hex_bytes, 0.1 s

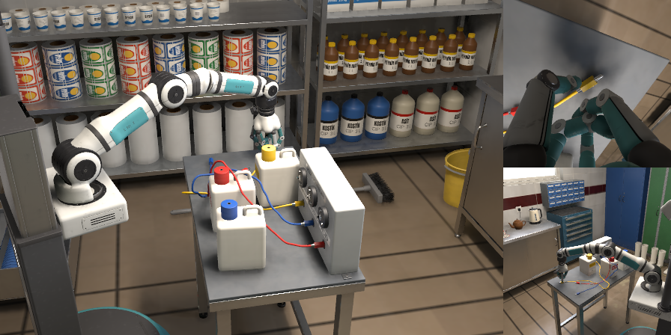R 53 1026 1953, 2 100 5, 91 0 -41, 37, tips 0 -27 147, -16 4 116, 16 22 147, -16 22 146, 21 8 90. Base. Camera 1071, 0 49 87, 100 1 0

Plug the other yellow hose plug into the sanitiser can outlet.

7F97F780A800800800C47800800800800800800800800800800800800800800800800800800
